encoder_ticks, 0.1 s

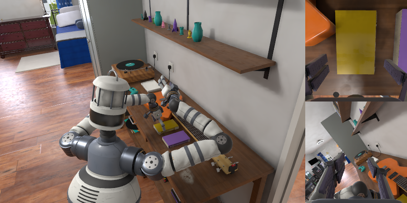R joints 134 62 94 127 -143 -38 109, 489 -113 402, 85 52 8, 47 -67 -58, 55. L joints 121 -2 67 50 -65 -68 3, 554 -31 38, 16 -16 -97, -70 -71 0, 120. Torso joints 403. Camera -562 -521 929, 78 37 -50, 39 -92 -7
3574,2754,3119,3493,424,1618,3287,55,3427,2026,2810,2616,1306,1270,2080,120,403

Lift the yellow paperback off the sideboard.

3574,2754,3118,3492,424,1618,3286,55,3412,2016,2807,2596,1305,1275,2065,120,403
